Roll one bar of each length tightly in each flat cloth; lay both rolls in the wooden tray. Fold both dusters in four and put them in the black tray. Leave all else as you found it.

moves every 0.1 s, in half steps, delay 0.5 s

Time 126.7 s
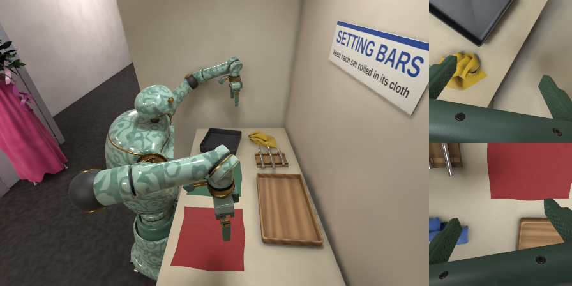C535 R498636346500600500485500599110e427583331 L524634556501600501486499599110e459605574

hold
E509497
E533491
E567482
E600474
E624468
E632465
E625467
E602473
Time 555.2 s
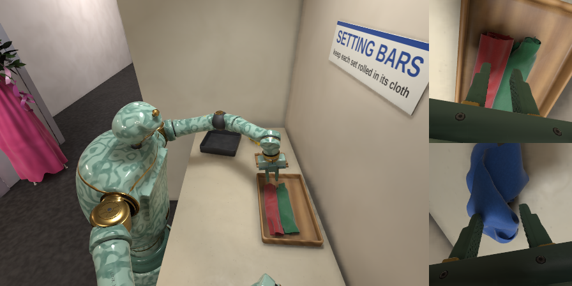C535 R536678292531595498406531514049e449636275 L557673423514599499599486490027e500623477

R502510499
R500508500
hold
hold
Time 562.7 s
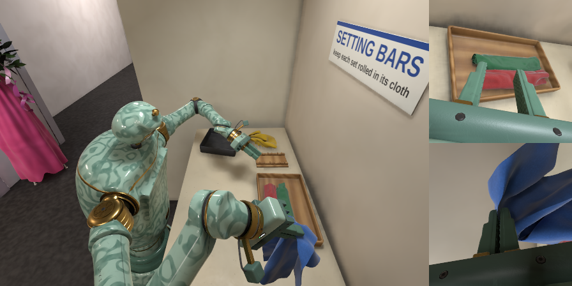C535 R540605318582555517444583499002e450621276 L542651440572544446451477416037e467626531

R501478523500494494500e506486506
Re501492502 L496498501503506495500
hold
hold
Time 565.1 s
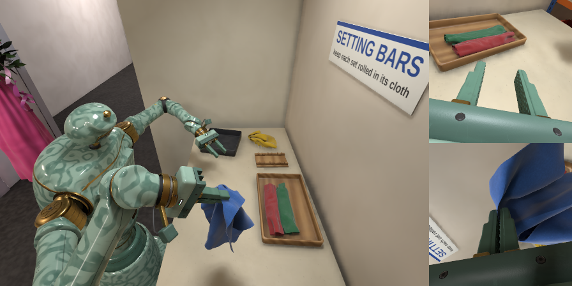C535 R501594334584547526453588495002e416617282 L500649444563535430426500433040e419626538

R503498543500494500500
R509498587500488500500
R513500611500486500500
R511498612499486498500
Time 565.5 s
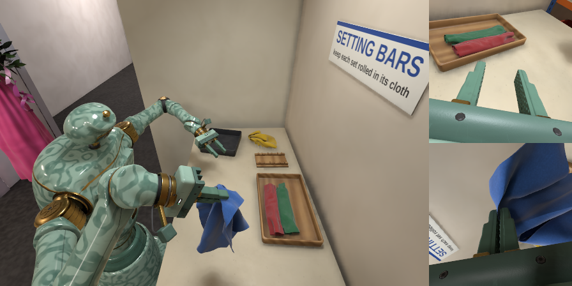C535 R501594334584547526453588495002e416617282 L500649444563535430426500433040e419626538

R509500606499486498500
R509500606500486500500
R512500608500486500500
R512498608500486500500
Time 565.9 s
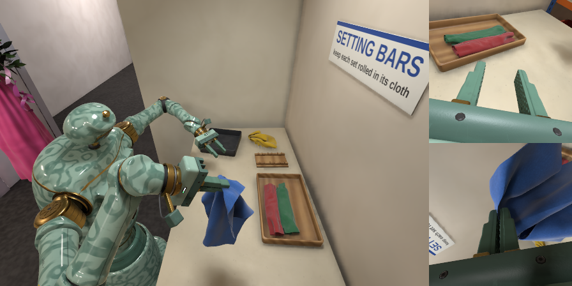C535 R502594346583547531453588492002e421616285 L500649444563535430426500433040e419626538

R509498606502486499500
R509498600501486497500
R505500561
R500500521
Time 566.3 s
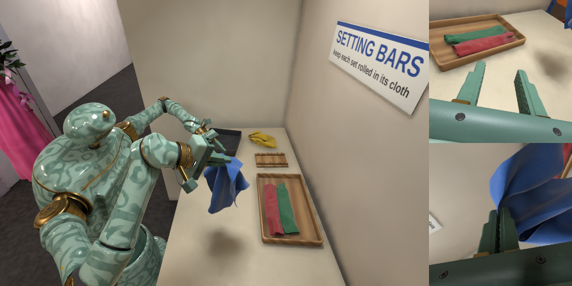C535 R504594368579547538454588487002e432613295 L500649444563535430426500433040e419626538

hold
hold
hold
hold
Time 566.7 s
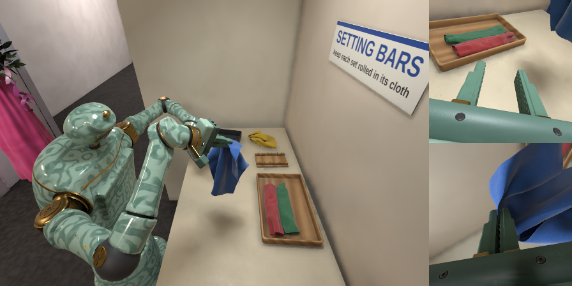C535 R507594390575547546456588483002e441610309 L500649444563535430426500433040e419626538

E501496
E510479
E523452
E534428
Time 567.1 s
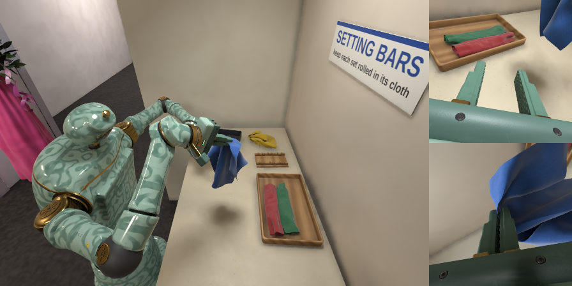C535 R506594391575546546456588483002e442610310 L500649444563535430426500433040e419626538

E536424
E527443
hold
hold
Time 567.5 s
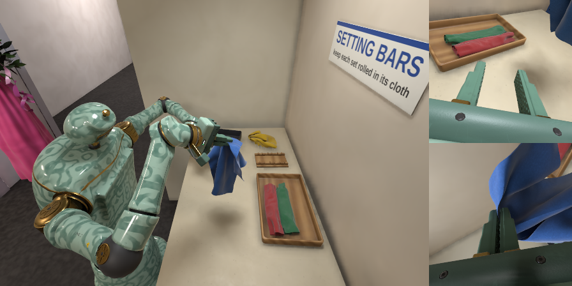C535 R506594391575547546456588483002e442610310 L500649444563535430426500433040e419626538

hold
hold
hold
hold
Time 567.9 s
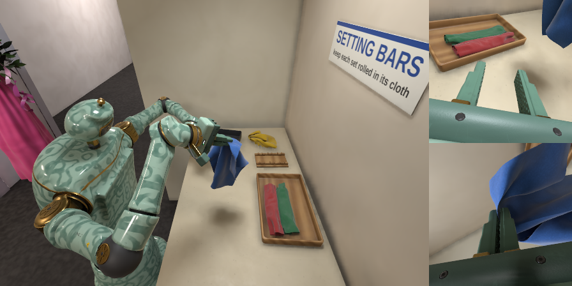C535 R507594391575547546456588483002e442610310 L500649444563535430426500433040e419626538

hold
hold
hold
hold
